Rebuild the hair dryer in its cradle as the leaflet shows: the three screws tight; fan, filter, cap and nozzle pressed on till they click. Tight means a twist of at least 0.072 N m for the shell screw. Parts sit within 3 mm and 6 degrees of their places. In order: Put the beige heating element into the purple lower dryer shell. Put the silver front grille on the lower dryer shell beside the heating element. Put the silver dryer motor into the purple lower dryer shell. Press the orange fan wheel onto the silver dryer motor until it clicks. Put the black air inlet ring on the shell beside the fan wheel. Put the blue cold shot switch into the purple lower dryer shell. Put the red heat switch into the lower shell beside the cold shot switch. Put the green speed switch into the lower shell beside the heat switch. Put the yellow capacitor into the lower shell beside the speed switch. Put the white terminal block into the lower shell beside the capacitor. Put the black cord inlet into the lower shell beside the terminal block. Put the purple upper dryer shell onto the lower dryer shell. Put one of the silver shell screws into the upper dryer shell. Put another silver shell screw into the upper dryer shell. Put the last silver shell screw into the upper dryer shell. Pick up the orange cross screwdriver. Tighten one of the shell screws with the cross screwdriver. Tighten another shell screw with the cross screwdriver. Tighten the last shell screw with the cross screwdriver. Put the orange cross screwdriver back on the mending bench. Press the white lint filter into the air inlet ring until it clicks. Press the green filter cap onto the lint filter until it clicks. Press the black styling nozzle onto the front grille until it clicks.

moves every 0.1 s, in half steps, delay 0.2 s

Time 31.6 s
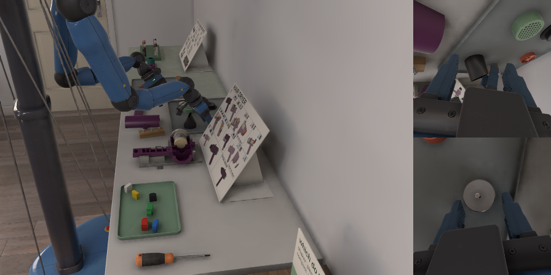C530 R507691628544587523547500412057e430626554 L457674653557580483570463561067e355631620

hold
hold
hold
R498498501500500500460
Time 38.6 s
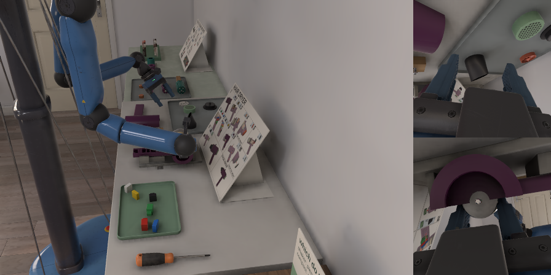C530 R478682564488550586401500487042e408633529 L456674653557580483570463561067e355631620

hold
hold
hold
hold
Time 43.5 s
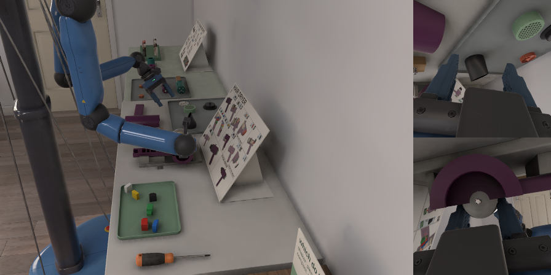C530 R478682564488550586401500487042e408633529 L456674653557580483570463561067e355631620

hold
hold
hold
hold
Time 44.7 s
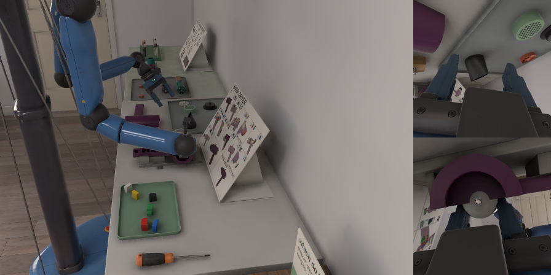C530 R478682564488550586401500487042e408633529 L456674653557580483570463561067e355631620

R498500501500500500508
hold
hold
hold
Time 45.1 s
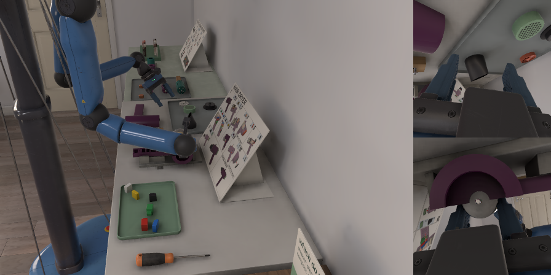C530 R477682564488551585401500487042e408633529 L456674653557580483570463561067e355631620

hold
R501498497
R501482491
R505460485
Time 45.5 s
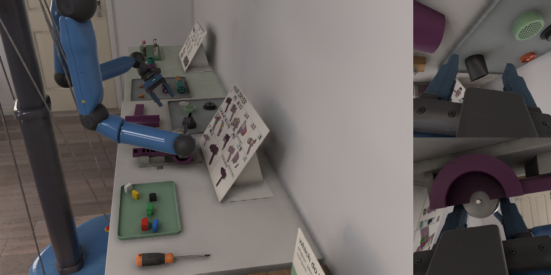C530 R477682564488550586401500487050e408633529 L456674653557580483570463561067e355631620

R522444485499500496500
R546438487499500492500
R569444484498500488500
R583454481497500486500
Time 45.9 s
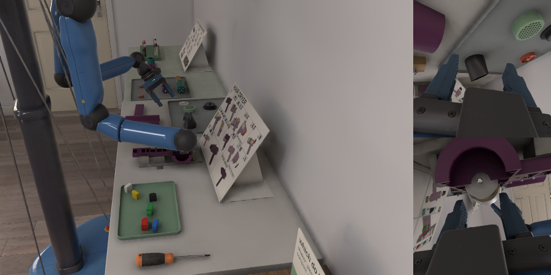C530 R481672561490551585401502487050e411633528 L456674653557580483570463561067e355631620

R571466484498500488500
R550478490499500492500
R526488494
hold
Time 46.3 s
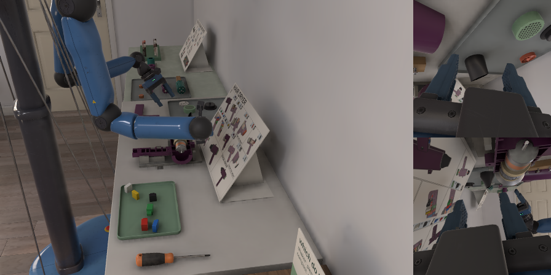C530 R496663558494554584401510487050e423632525 L457674653557580483570463561067e355631620

hold
hold
hold
hold
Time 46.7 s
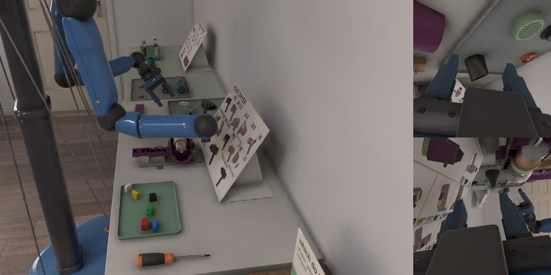C530 R498662558495554584402512487050e423631525 L456674653557580483570463561067e355631620

hold
hold
B500500504
B500502514
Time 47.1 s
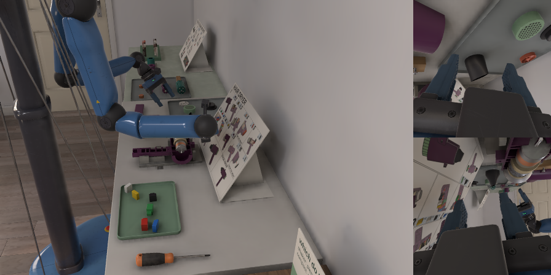C530 R499662557495554584402512487050e423631525 L457674653557580483570463561067e355631620

B500504527
B499505540
B499506551
B499508560
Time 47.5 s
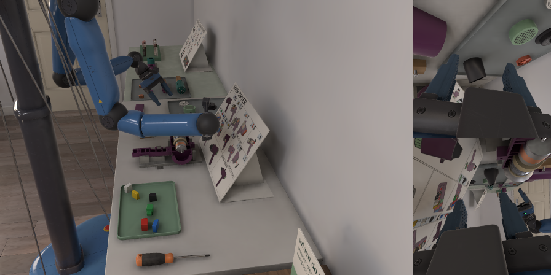C530 R499663566490553584403512481050e426631531 L451674658558580486566463565067e351631620

B499509566
B498509571
B498509575
B498509574
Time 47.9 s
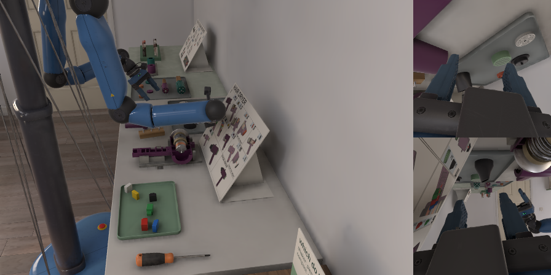C530 R496663594474554580408511463050e431631546 L431674675560580497553463577067e339631619

B499509572
B499508567
B499507560
B499506551
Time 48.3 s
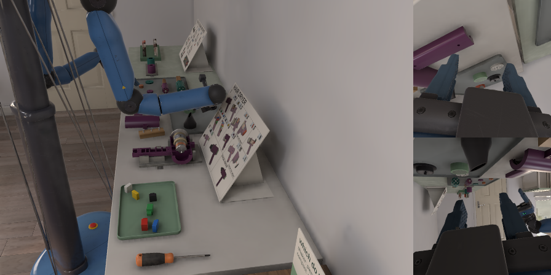C530 R485662624457554573419512443050e433631563 L405674690559580511534463587067e328631614

B499505541
B499504528
B500502515
hold
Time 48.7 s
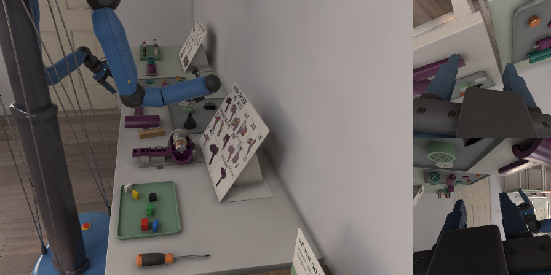C530 R475662643447554566428511432050e433631573 L386674696557580519521463591067e322631610

hold
hold
hold
hold
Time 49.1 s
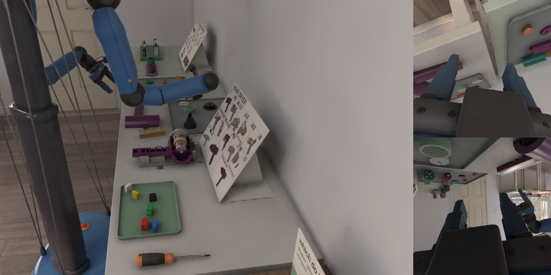C530 R474663645446554565429511431050e433631574 L384674696556580520520463591067e321631610

hold
hold
hold
hold
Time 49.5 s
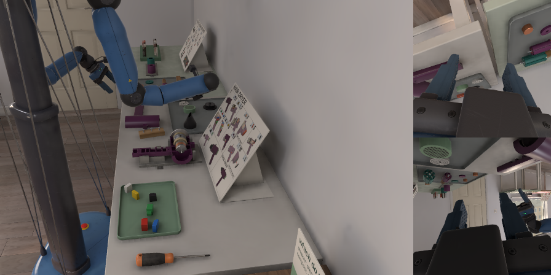C530 R474662645446554565429512431050e433631574 L384674696556580520520463591067e321631610

hold
hold
hold
hold
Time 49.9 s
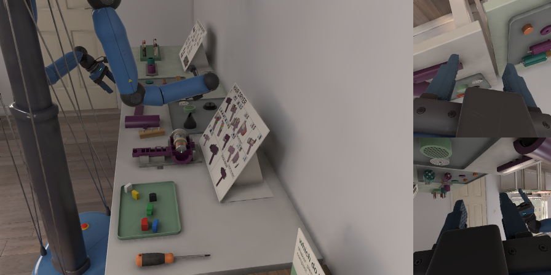C530 R474662645446554565429511431050e433631574 L384674696556580520520463591067e321631610

hold
hold
hold
hold
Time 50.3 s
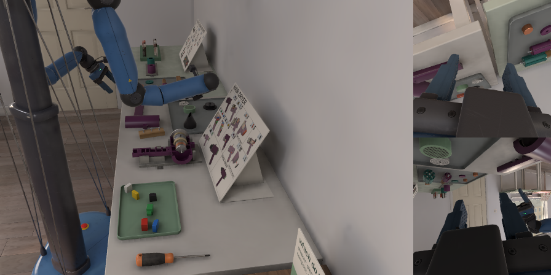C530 R474662645446554565429512431050e433631574 L384674696556580520520463591067e321631610

hold
hold
hold
hold
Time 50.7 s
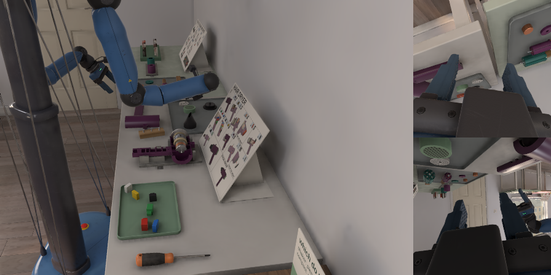C530 R474662645446554565429512431050e433631574 L384674696556580520520463591067e321631610

hold
hold
hold
R519510504495496487522
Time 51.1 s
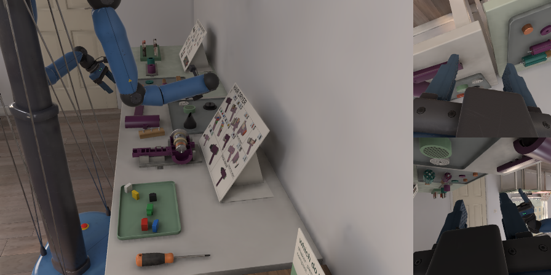C530 R474662645446554565429512431050e433631574 L384674696556580520520463591067e321631610

R538520511490490474500
R558530516488484462500
R574538519483478451500
R581540520479472446500
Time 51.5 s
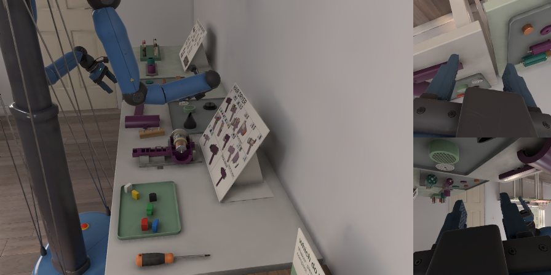C530 R480666646450563559434517427066e438630577 L384674696556580520520463591067e321631610

R583538520477468445500
R582536518477462445500
R579534517477458447500
R579534517476456449500
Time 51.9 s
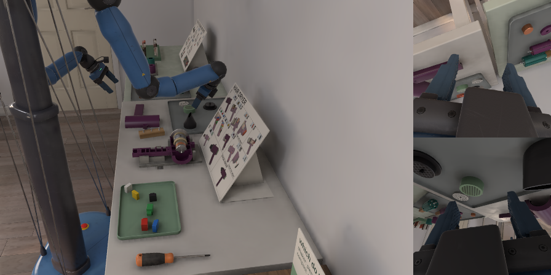C530 R497674651470587539462526411072e448626587 L384674696556580520520463591067e321631610

R579532517475454452500
R574528514474454454500
R565524514476458460500
R549518511482468470500
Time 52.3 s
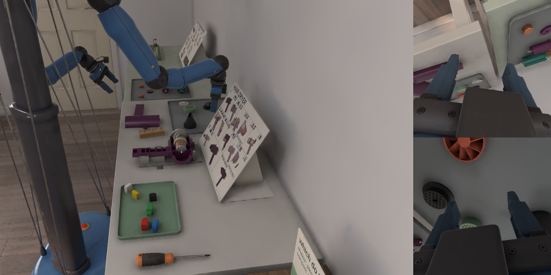C530 R515682654496599516504516401072e455620597 L384674696556580520520463591067e321631610

R531512507488478481500
R514506503494488490500
hold
hold
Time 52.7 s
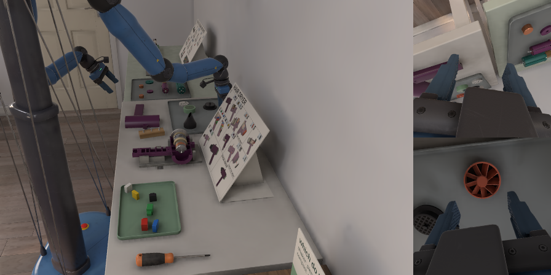C530 R524685657513599504528501404072e457617602 L384674696556580520520463591067e321631610

hold
R500500500
hold
hold
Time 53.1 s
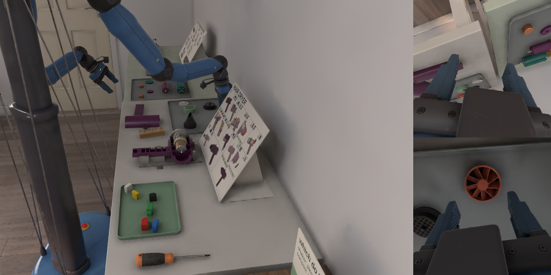C530 R524685657513599504528500404072e457617602 L384674696556580520520463591067e321631610

hold
hold
hold
hold
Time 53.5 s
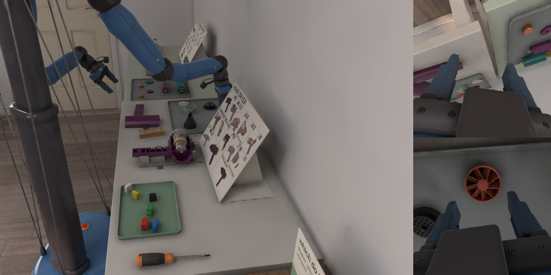C530 R525685657513599504528500404072e457617602 L384674696556580520520463591067e321631610

hold
hold
hold
hold
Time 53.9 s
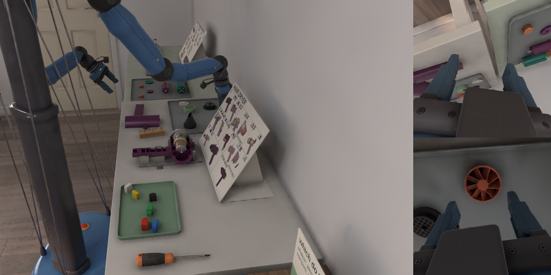C530 R525685657513599504528500404072e457617602 L384674696556580520520463591067e321631610

hold
hold
hold
hold
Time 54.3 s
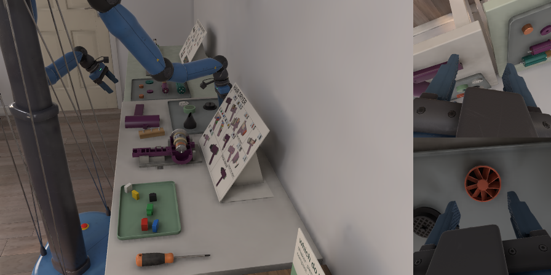C530 R525685657513599504528500404072e457617602 L384674696556580520520463591067e321631610

hold
hold
hold
hold
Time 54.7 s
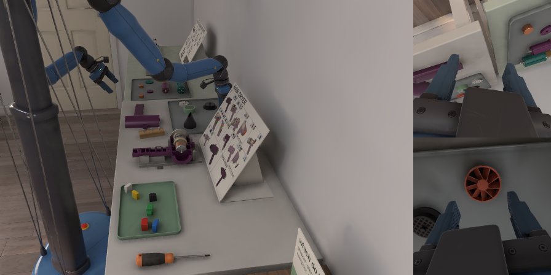C530 R525685657513599504528500404072e457617602 L384674696556580520520463591067e321631610

hold
hold
hold
hold
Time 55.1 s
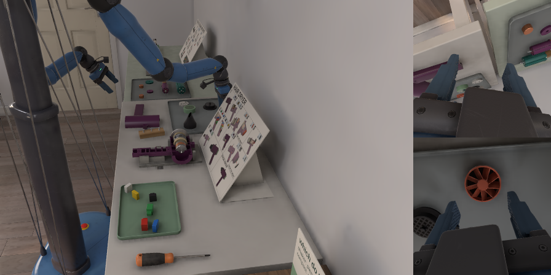C530 R525685657513599504528500404072e457617602 L384674696556580520520463591067e321631610

R505512496
R508524493
R507530495
R504530500
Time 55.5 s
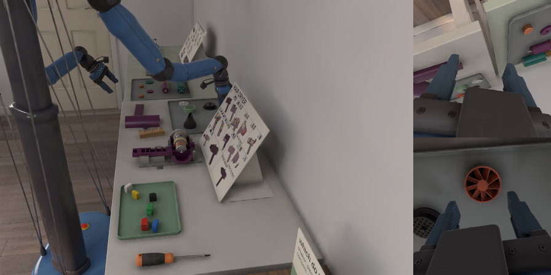C530 R525687656513599504528500404072e458616602 L384674696556580520520463591067e321631610

R504524500
R502516499
R500508500
hold
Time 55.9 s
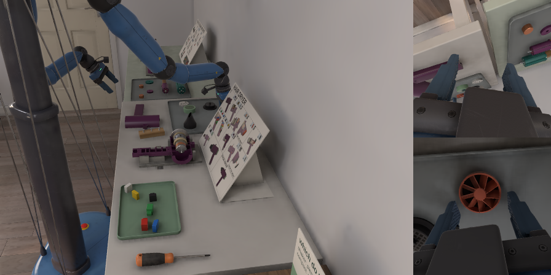C530 R526693656513599504528500404072e460615603 L384674696556580520520463591067e321631610

hold
hold
hold
hold
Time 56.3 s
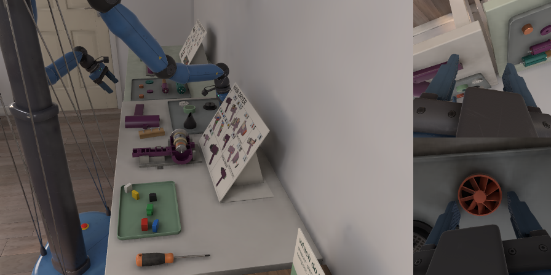C530 R526694656513599504528500404072e460614603 L384674696556580520520463591067e321631610

hold
R498500501
hold
hold
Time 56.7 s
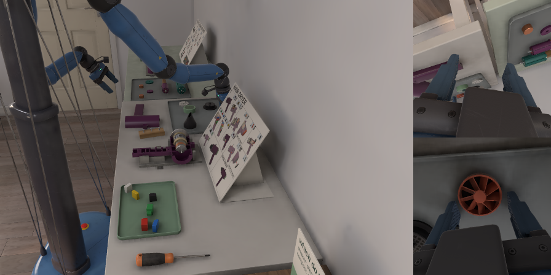C530 R526694656513599504528500404072e460614603 L384674696556580520520463591067e321631610

hold
hold
hold
hold
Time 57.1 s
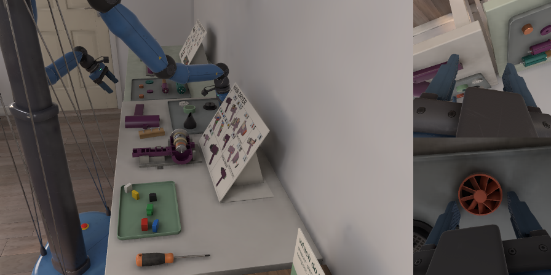C530 R526694656513599504528500404072e460614603 L384674696556580520520463591067e321631610

hold
hold
hold
hold
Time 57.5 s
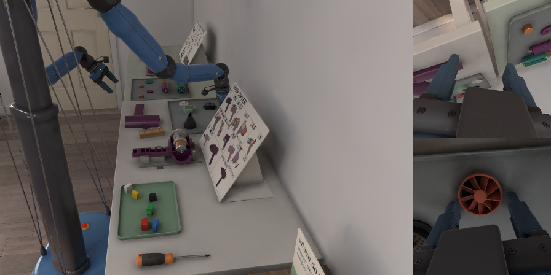C530 R526694656513599504528500404072e460614603 L384674696556580520520463591067e321631610

hold
hold
hold
hold
